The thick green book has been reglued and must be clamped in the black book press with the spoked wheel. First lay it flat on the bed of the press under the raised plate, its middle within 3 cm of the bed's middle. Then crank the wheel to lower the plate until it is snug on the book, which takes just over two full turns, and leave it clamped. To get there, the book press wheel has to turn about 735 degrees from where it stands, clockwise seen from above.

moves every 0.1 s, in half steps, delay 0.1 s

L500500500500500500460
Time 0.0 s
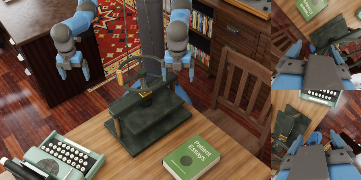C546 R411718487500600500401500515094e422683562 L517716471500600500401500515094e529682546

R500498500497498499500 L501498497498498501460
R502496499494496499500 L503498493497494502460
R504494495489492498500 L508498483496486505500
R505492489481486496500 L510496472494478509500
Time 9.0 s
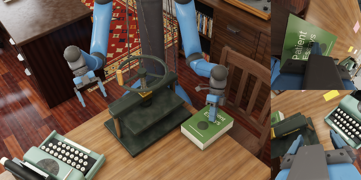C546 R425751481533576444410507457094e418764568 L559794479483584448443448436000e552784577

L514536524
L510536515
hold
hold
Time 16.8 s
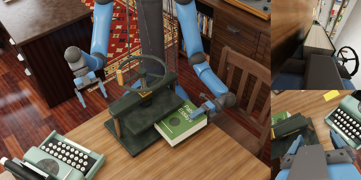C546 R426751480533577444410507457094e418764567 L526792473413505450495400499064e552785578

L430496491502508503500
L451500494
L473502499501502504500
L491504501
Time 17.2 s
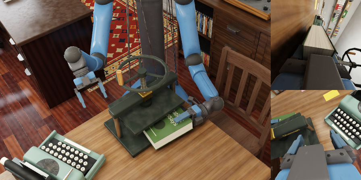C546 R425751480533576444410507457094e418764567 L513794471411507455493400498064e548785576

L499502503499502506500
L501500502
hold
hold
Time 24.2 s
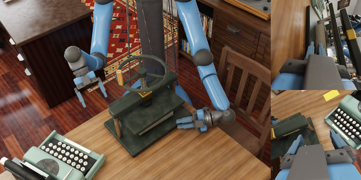C546 R426750481533576444410507457094e418763567 L516796476402521504484415550016e557757547

R500464500e500466500 L500464500e502464499
R499452503e499458498 L501452502e499464503
R499444503e499452496 L501444502e498470508
R500450500e501454497 L499452503e499466506
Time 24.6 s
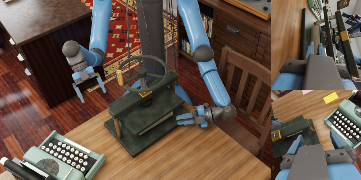C546 R426740481533576444410507457094e418754567 L517785476402521504484415550016e556749548

R500458500e500458500 L498458501e500458500
R500462500e501460502 L500460500e501456497
R500460500e500460500 L500458500e500458500
R501458502e500460500 L500458500e500458500
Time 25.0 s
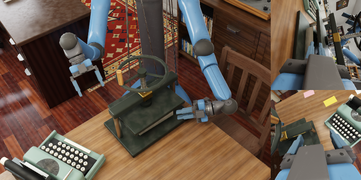C546 R426731480533576444410507457094e418744567 L516776476402521504484415550016e556740548

R501458502e500460500 L501458502e500460500
R500460500e500460500 L501458502e500460500
R500464500e501462502 L500462500e501456497
R500472500e502468506 L500472500e501446490
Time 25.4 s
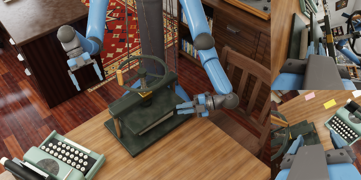C546 R426722481533576444410507457094e418735567 L517767476402521504484415550016e556731548

L498488501e502466492
Le501492497
R500498500 L500500500
hold
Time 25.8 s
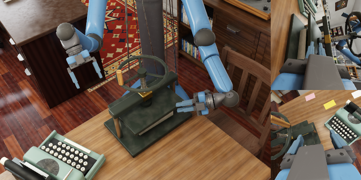C546 R426721481533576444410507457094e418733568 L516766476402521504484415550016e557726547

hold
R508494502497498499470
R521490503494496499500
R542482501492494498500
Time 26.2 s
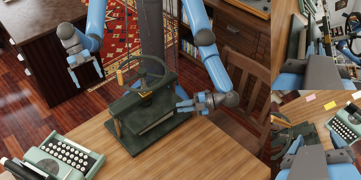C546 R428719481534575443411507455094e419733568 L516766476402521504484415550016e557726547

R559472499489490498500
R577466500483488497500
R585462501481486496500
R589462501482484495500
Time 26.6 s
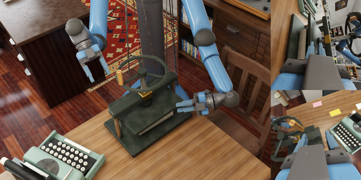C546 R444712481541567438415503447064e425734568 L516766476402521504484415550016e557726547

R585466499482486495500
R570492482488490496500
R552520466493494497500
R535530462
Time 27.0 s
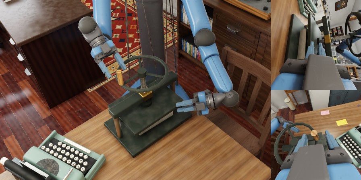C546 R460711477547560436420500440064e432735568 L516766476402521504484415550016e557726547

R525530469
R518522476
R512514485
hold
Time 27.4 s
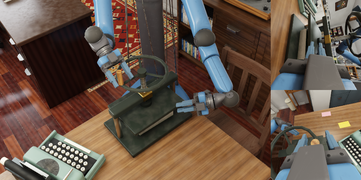C546 R464716471548560436420500440064e435735568 L516766476402521504484415550016e557726547

R502500499
R500500500500500500460
R500500500500500500460
R498498501500500500460
R498498501500500500460
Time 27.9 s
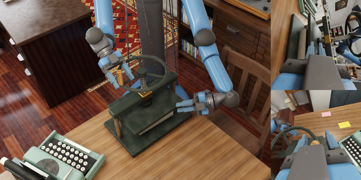C546 R464716471548560436420500440053e435735568 L516766476402521504484415550016e557726547

R500498500500500500460
R500500500500500500468
hold
hold
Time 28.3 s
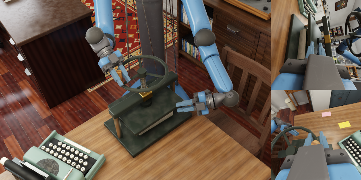C546 R464716471548560436420500440026e435735568 L517766476402521504484415550016e557726547

hold
hold
R492500510
R482500524
R472500552
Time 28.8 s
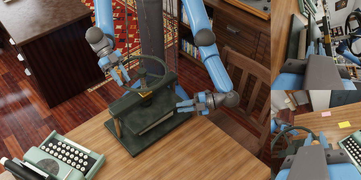C546 R463716473548560436420500441026e434736569 L517766476402521504484415550016e557726547

R467502580
R476502602
R495502611
R519502612
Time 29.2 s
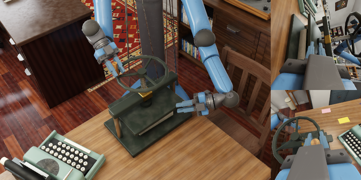C546 R458717492547560435419500441026e432745578 L516766476402521504484415550016e557727547

R542502607
R566502593
R587504577 L503498501
R607504554 L506498501
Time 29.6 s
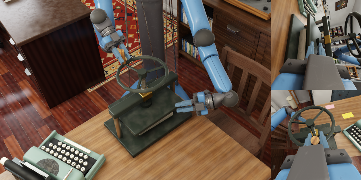C546 R469717511547560435419500442026e438752588 L516766476402521504484415550016e556726547

R619504534
R620502507
R617502485
R605502459
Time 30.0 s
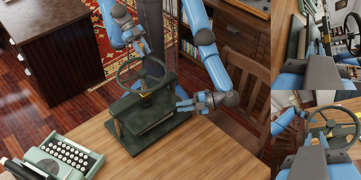C546 R493718515547560435419500441026e450752591 L516765476402521504484415550016e557726547

R596504441
R581504423
R566504408 L501502497
R544504396
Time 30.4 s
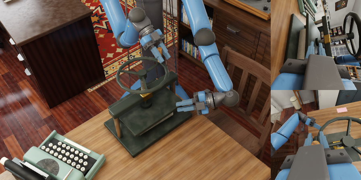C546 R511719500547560436419500441026e460744584 L517765476402521504484415550016e557726547

R521504390
R495504391
R473502391
R443504399
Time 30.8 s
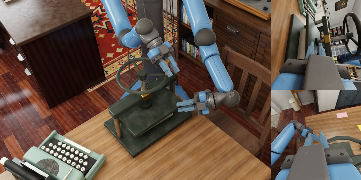C546 R514720477547560436419500441026e461733572 L517765476402521504484415550016e557726547

R419502410
R398504429
R384502452
R377502478
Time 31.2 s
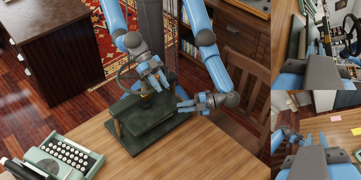C546 R497720460547560436419500441026e451728564 L517766476402521504484415550016e557727547

R380502500
R388502524
R396502542 L501498502
R408502564
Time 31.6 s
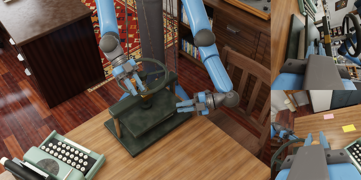C546 R473721463548560436419500441026e439733566 L517766476402521504484415550016e557727547

R417502581 L497498502
R436502595
R455502606
R480502611
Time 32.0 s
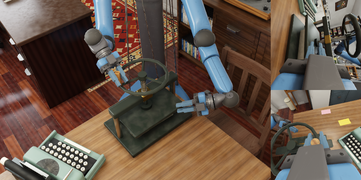C546 R459722482547560435419500441026e432743576 L516766476402521504484415550016e556727547

R503502613
R530502610
R552502604
R580502588 L506498501
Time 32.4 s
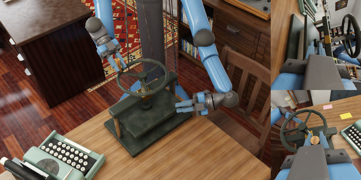C546 R461722505547560435419500442026e434753589 L515766476402521504484415550016e556727547

R600502571
R614502545
R621502523
R620502497
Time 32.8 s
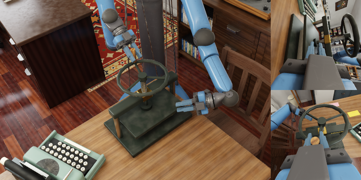C546 R483723516547560435419500441026e444755595 L516765476402521504484415550016e557726547

R612504476 L499502498
R601504453500500500500
R591504435501504502500 L502502499
R572504416501512502500
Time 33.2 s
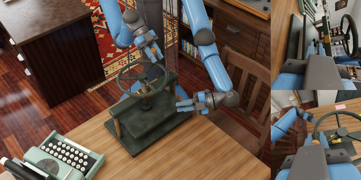C546 R505724508545560434418500443026e455750591 L516765477402521504484415550016e557726547

R552504401500518500500
R526502391500526500500
R504502387499530498500
R476502388497532499500
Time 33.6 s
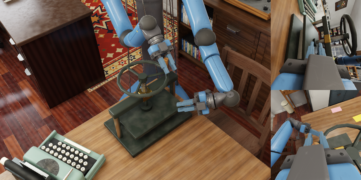C546 R513724485532560427408500460026e464741581 L517766476402521504484415550016e557726547

R453502392500534500500 L494500499
R428504402500538500500
R411502417500538500500
R395502435500536500500
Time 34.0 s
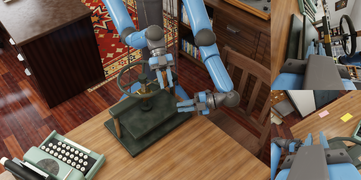C546 R502725464510561421401500488026e465731572 L517766476402520504484415550016e557727547

R381502454500536500500
R371502475500536500500
R369502498499534498500
R375502521500534500500
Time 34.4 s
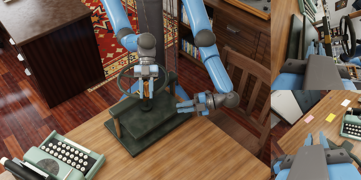C546 R477726457488560421401500516026e459730568 L516766476402521504484415550016e556727547

R387502539500532500500 L501496502
R403500552498526501500
R418500561500522500500 L499498503
R442500558500514500500
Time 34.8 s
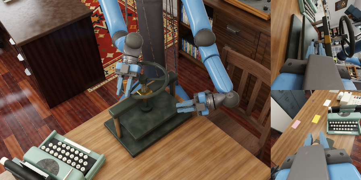C546 R458726465472560425406500535026e454735571 L517766476402521504484415550016e557726547

R461500550500508500500
R472500545
R479500540 L498498501
R482500541
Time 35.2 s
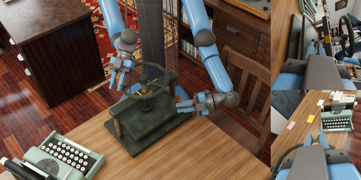C546 R452726473468560426408501540026e452741577 L517766475402521504484415550016e557726547

R482500545 L499494506
R480498542 L495490511
R478496536 L492488513
hold
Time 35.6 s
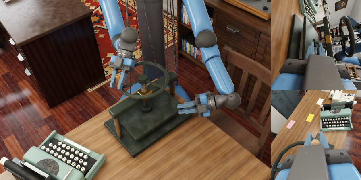C546 R452727476468560427408500540026e451743578 L518767475402520504484415550016e557726547

L491490511
R476494528500500500500
L492490510
R476496525
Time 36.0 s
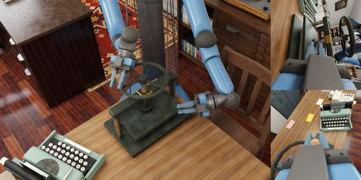C546 R452727476468560427409500540026e451743578 L517767475402520504484415550016e557727547

R483496518
R492498510500498500538
R494498509 L496492508
hold
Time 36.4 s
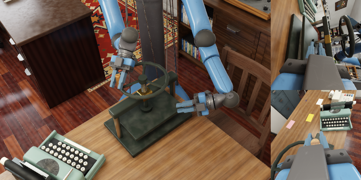C546 R452727476468560427408500540026e452742578 L516766476402521504484415550016e556727547

hold
hold
hold
R509498496 L508502497500500500500
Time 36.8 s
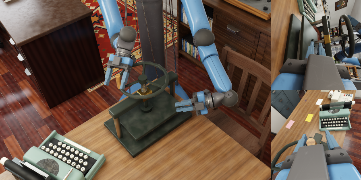C546 R451727477468560427408500540064e451743579 L516765476402521504484415550016e556727547

R511492502
R508484516
R510468537
R514454551
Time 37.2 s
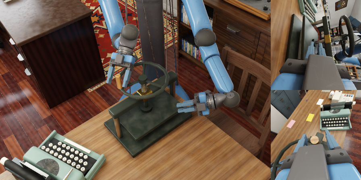C546 R454723481468560427408500539064e453743579 L517766476402521504484415550016e557726546

R519448554
R521450551
R517464537
R512478521
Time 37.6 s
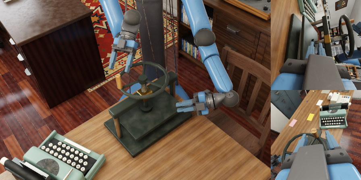C546 R458713491468560427408500539064e457741579 L516766476402521504484415550016e557726547

R504488509
R499496503
hold
hold
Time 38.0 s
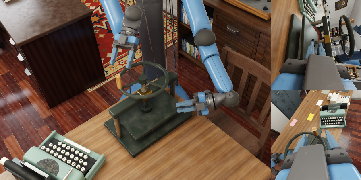C546 R458711492468560427408500540064e458741579 L516766476402521504484415550016e557726547

hold
hold
hold
hold
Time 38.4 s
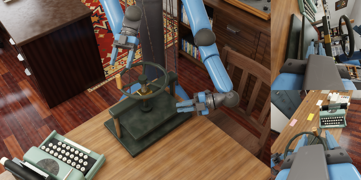C546 R458712492468560427408500540064e458741579 L516766476402521504484415550016e557726547

hold
hold
hold
hold
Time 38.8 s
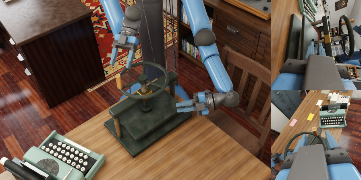C546 R458712492468560427408500540064e458741579 L516766476402521504484415550016e557726547

hold
hold
hold
hold
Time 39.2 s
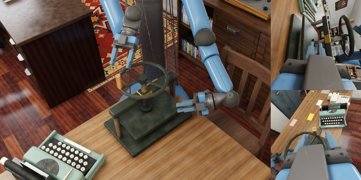C546 R458712492468560427408500540064e458741579 L516766476402521504484415550016e557726547

done
